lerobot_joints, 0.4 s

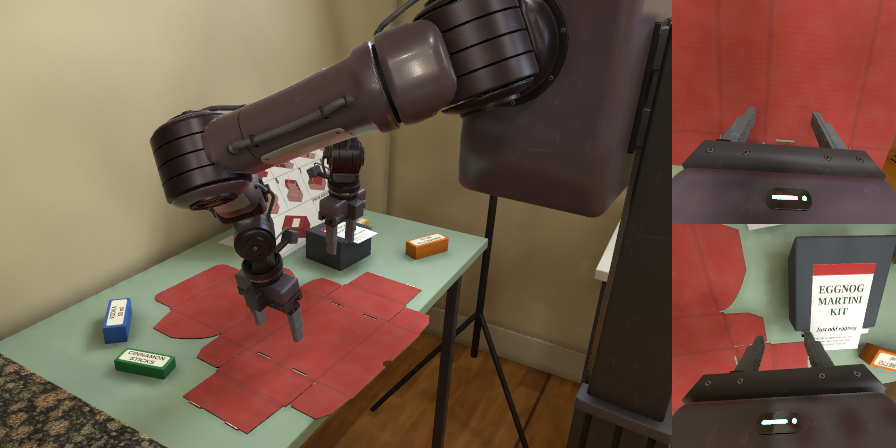R joints 67 35 -93 73 -67 -20 126, 524 -219 84, 9 -8 -99, -1 -100 8, 57. L joints 64 27 -102 77 -50 -7 46, 459 65 38, 0 -26 -97, -100 -1 0, 80. Torso joints 849. Base. Camera -167 759 632, 54 -75 -39, -81 -59 1
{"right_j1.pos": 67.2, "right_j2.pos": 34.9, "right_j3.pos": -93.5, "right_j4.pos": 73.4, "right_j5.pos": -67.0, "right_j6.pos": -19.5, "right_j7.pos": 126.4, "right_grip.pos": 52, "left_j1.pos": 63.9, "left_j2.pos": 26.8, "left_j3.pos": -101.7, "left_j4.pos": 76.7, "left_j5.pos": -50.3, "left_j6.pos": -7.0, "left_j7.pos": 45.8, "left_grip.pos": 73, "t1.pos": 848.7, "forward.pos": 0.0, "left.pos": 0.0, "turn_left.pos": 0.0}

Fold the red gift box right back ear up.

{"right_j1.pos": 67.3, "right_j2.pos": 35.3, "right_j3.pos": -93.2, "right_j4.pos": 74.0, "right_j5.pos": -67.6, "right_j6.pos": -19.6, "right_j7.pos": 126.7, "right_grip.pos": 62, "left_j1.pos": 64.6, "left_j2.pos": 27.6, "left_j3.pos": -100.9, "left_j4.pos": 78.7, "left_j5.pos": -51.4, "left_j6.pos": -7.7, "left_j7.pos": 46.8, "left_grip.pos": 73, "t1.pos": 846.9, "forward.pos": 0.2, "left.pos": 0.2, "turn_left.pos": 0.1}
